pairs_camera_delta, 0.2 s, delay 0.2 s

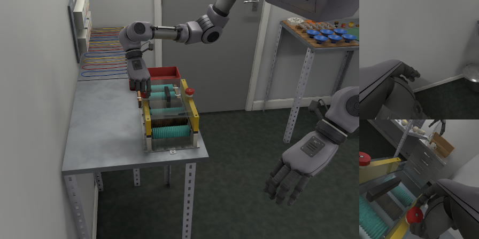R -140 -104 1278, -2 82 58, 38 54 -75, 15, tips 14 25 124, 22 66 125, 5 45 63, -12 42 56, -28 39 51. L 255 147 755, -2 81 58, 88 -25 39, 96, tips 15 12 123, 26 -105 124, 5 -106 125, -16 -106 122, -40 -102 103. Base. Camera 836, 2 -81 -58

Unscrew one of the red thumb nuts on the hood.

R: position x=-1 y=-1 z=-1 grip=+5 thumb thumb_x=+0 thumb_y=-4 thumb_z=+0 index index_x=+0 index_y=+3 index_z=+0 middle middle_x=+0 middle_y=+0 middle_z=+0 ring ring_x=+0 ring_y=+0 ring_z=+0 little little_x=+0 little_y=-1 little_z=+1 | L: position x=+0 y=+0 z=+0 | base forward=+0 left=+0 turn_left=+0.0
